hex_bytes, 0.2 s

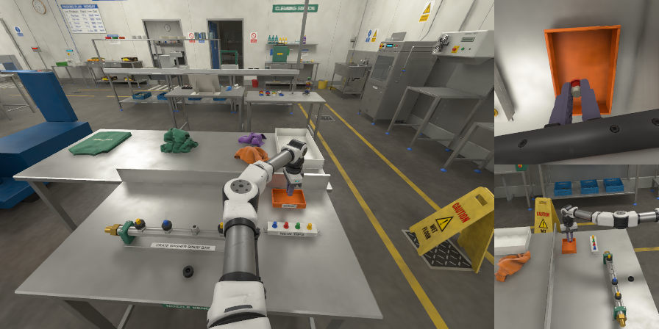R 194 571 635, 0 100 0, -12 0 99, 13. Base. Camera 636, 0 55 83, 100 0 0

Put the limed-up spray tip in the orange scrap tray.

7FF7FC905800800800FED800800800
